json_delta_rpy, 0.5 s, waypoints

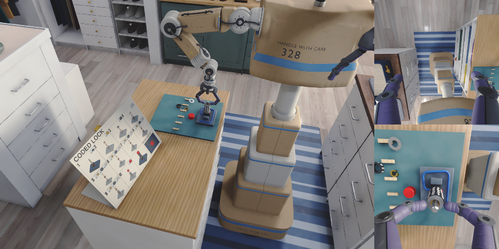R 12 -397 114, -2 -1 -100, 3 100 -1, 29, tips 0 -25 130, 0 20 131. L 396 82 616, 1 0 -100, 0 -100 0, 126, tips 0 75 146, 0 -74 147. Base. Camera 1119 -258 1062, -69 -16 -70, -22 98 -1

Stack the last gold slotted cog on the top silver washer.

{"right": {"position": {"x": -2.3, "y": -7.0, "z": 25.8}, "rotation": {"roll": -0.4, "pitch": 0.0, "yaw": -5.1}, "grip": 0.27, "thumb": {"thumb_x": 0.0, "thumb_y": -0.5, "thumb_z": 0.0}, "index": {"index_x": 0.0, "index_y": 4.4, "index_z": 0.0}}, "left": {"position": {"x": 0.2, "y": 0.1, "z": -0.1}}}
